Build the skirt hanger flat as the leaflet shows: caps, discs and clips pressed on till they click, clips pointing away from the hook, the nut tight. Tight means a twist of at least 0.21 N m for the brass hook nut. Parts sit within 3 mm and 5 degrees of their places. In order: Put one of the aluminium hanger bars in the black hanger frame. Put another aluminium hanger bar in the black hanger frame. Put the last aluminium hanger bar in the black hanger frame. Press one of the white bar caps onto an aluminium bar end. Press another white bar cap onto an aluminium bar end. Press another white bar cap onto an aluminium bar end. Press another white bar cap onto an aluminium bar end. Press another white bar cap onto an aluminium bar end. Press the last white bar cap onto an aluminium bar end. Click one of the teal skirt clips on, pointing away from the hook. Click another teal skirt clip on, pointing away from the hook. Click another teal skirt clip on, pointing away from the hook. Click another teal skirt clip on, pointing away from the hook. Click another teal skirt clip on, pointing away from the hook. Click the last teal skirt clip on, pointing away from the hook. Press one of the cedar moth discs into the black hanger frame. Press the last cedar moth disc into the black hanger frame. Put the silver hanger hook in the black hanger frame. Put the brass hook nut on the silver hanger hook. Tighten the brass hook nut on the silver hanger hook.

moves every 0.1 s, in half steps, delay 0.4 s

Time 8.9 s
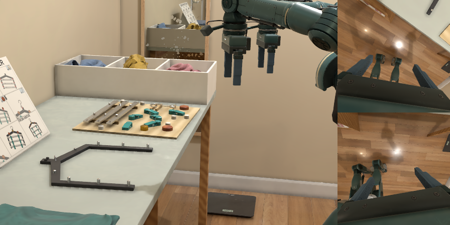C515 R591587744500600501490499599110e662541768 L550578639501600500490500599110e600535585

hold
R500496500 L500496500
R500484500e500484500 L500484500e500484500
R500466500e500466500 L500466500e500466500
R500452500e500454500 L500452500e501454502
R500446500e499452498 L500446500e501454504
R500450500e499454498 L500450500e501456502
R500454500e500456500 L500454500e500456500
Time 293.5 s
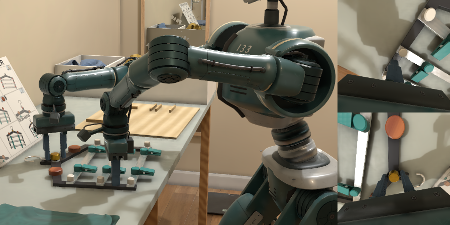C515 R423639642501600500414501449036e481582687 L471639594501600500479500598000e504547537

R498502501500386500500
R498502501500394500500
R500502500500432500500
hold
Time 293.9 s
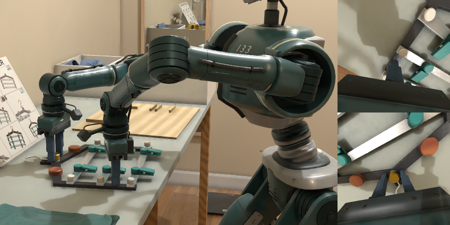C515 R423639642501600500477500403036e480580687 L471639594501600500479500598000e504547537

hold
R498502501500500500485
hold
hold
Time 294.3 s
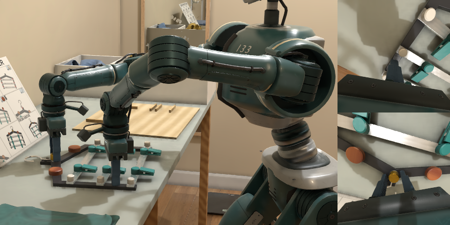C515 R423639642501600500537500407036e480579687 L471639594501600500479500598000e504547537

hold
R498502501500504500500
R498506501500516500500
R498510501500534500490e497498497
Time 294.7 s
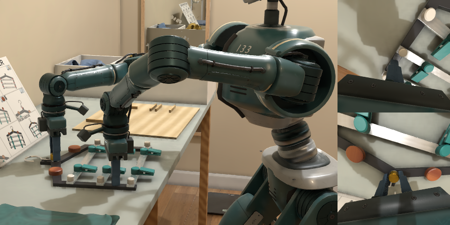C515 R423639642501600500537500407027e480579687 L471639594501600500479500598000e504547537

R498510501500568500500
R498510501500598500500
R498510501500612500500
R498510501499614498500
R498510501499616498500
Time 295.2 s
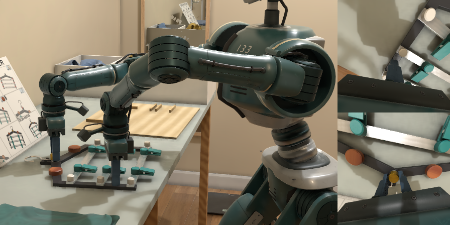C515 R423639642501600500530500405027e480579687 L471639594500600500479500598000e504547537

R498510501500616500500e502506499
R498510501500616500500e503506501
R499510503500616500500e500506500
R499508503500616500500
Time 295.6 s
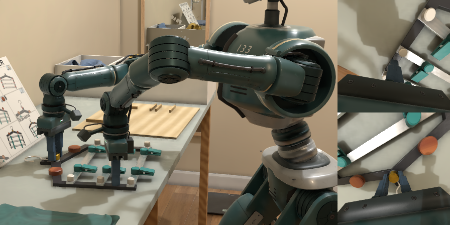C515 R423639642501600500455501411027e480581687 L471639594500600500479500598000e504547537

R499508503500616500500
R499508503499616498500
R499508503499616498500
R499508503500614500500
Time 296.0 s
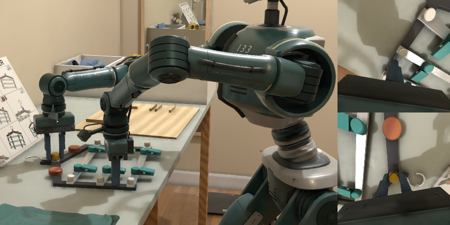C515 R423639642501600500404501472027e481581687 L471639594500600500479500598000e504547537

R501508502502614499500
R501508502499616498500e501508497
R501508502499616498500e501506497
R501508502499616498500
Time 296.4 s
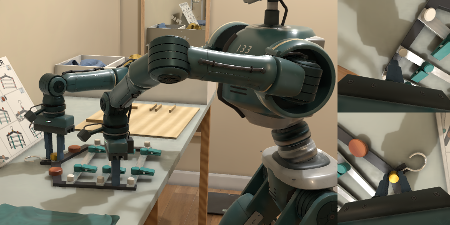C515 R423640642501600500414501551027e481584686 L471639594500600500479500598000e504547537

R500508500499616498500
R498506501499616498500
R498506501499618498500
R500506500499618498500
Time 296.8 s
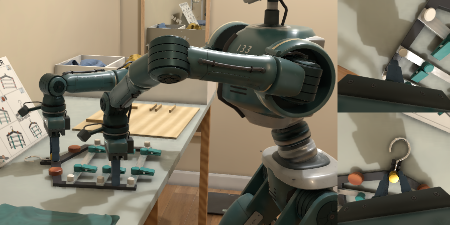C515 R423640642501600500477500597027e482585686 L471639594500600500479500598000e504547537

R499504498500610500500e504510499
R500504500500572500500
R499504498500530500500
hold
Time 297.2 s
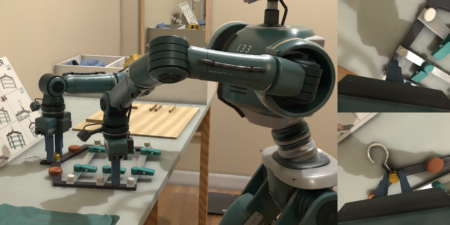C515 R423640642501600500555499584027e482588684 L471639594501600500479500598000e504547537

R497504499500504500500
R497504499500502500511
hold
hold
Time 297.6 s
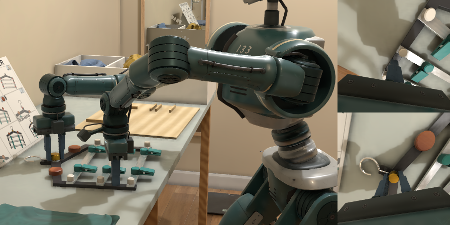C515 R423640642501600500589499546027e483589684 L471639594501600500479500598000e504547537

hold
R500502500 L500510500
R500494500 L500502500
R500482500 L500490500
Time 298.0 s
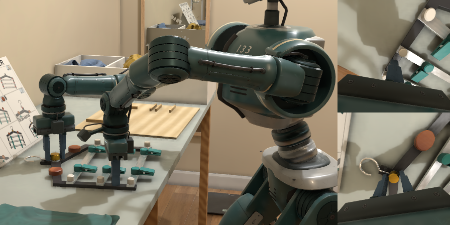C515 R423640642501600501589499546037e483589684 L471639594500600500479500598000e504547537

R500458500 L501464497
R504438500500500500532 L500438496500500500540e512460491
R519424499 L501424487500500500540
R535420495 L503418475500500500540
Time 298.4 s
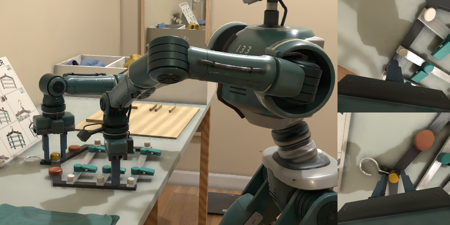C515 R423640642501600501589499545038e483589684 L471639594501600500479500598000e504547537

R556418490e499468537 L505416457500500500540
R572418488e496448546 L505416445500500500540
R577424488502500499500e499440548 L505422440499500498540
R571434490e500440540 L507430446499500498540
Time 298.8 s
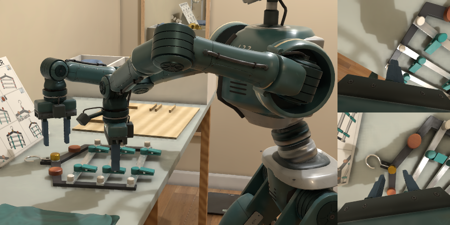C515 R425626642501600500589499545054e482586685 L472627592501600500479500598000e506540535

R553454493e500448528 L504450460500500500540
R535470495e500460517 L503470475500500500540
R516488496e501480508 L502486489499500498535
Re501494504 L499496496
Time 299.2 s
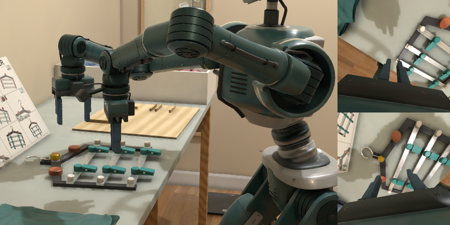C515 R437611639500600500589499545070e481577694 L473612582501600500479500598017e514532525

hold
R500500500
hold
hold
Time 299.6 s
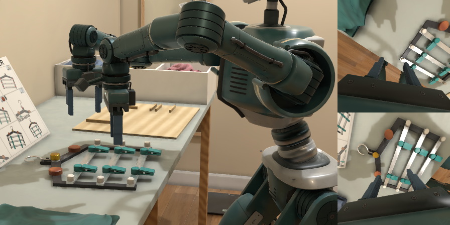C515 R445604637501600500589499545070e481568698 L473604576501600500479500598058e519529520

hold
hold
hold
hold
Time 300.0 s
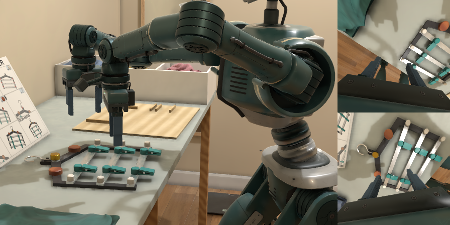C515 R445604637501600500589499545070e481568698 L473604576501600500479500598070e518528520

hold
hold
hold
hold
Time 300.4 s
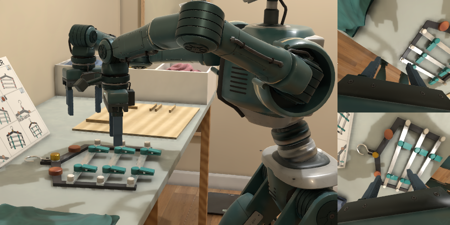C515 R445604637501600500589499545070e481568698 L473604576501600500479500598070e518528520

hold
hold
hold
hold
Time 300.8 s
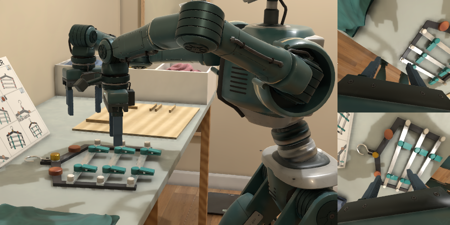C515 R445604637501600500589499545070e481568698 L473604576501600500479500598070e518528520

done
